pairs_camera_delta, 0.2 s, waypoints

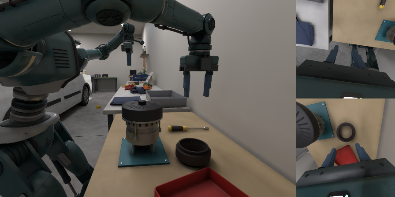R 163 -18 488, 0 98 20, 99 -3 16, 60. L -121 -222 927, 0 98 19, 3 19 -98, 45. Base. Camera 327, 0 -98 -19

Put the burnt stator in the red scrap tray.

R: position x=+0 y=+0 z=+0 rotation rx=+0.0 ry=+0.0 rz=+0.0 | L: position x=+0 y=+0 z=+1 rotation rx=+0.0 ry=+0.0 rz=+0.1 | base forward=+0 left=-2 turn_left=+0.7
